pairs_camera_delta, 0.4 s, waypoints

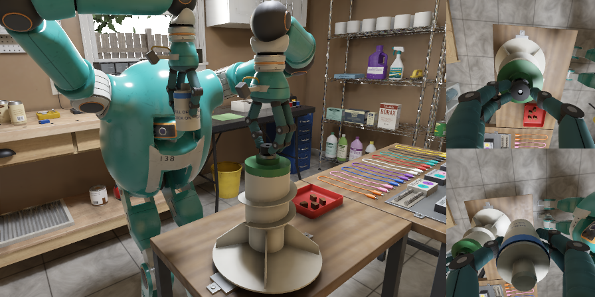R -86 -93 691, 2 95 30, -56 -23 80, 48, tips 0 -32 144, 12 32 146, -12 34 146. L 93 -10 616, 3 95 30, -60 -22 76, 29, tips 0 24 145, 12 -23 146, -12 -21 146. Base. Camera 459, -3 -96 -29

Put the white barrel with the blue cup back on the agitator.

R: position x=+0 y=+0 z=+0 grip=-14 thumb thumb_x=+0 thumb_y=+39 thumb_z=-16 index index_x=+0 index_y=-33 index_z=-12 middle middle_x=+0 middle_y=-34 middle_z=-11 | L: position x=+0 y=+0 z=+0 rotation rx=+0.0 ry=+0.1 rz=+0.0 grip=+13 thumb thumb_x=+0 thumb_y=+6 thumb_z=+0 index index_x=+0 index_y=-6 index_z=+0 middle middle_x=+0 middle_y=-8 middle_z=+0 | base forward=+0 left=+0 turn_left=+0.0
